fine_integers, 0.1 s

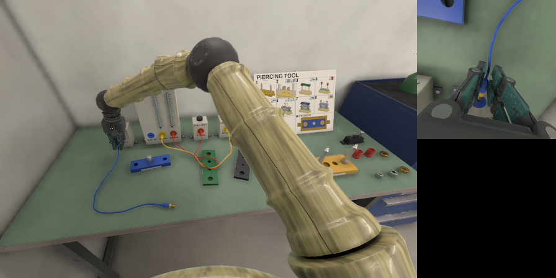R 802 325 72, 6 18 -98, 0 98 18, 14. Base. Camera 135 -11 621, 76 -10 -64, -14 -99 0
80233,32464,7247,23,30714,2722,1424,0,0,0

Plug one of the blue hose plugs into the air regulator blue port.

80819,32496,7282,28,30694,2733,0,5,0,3
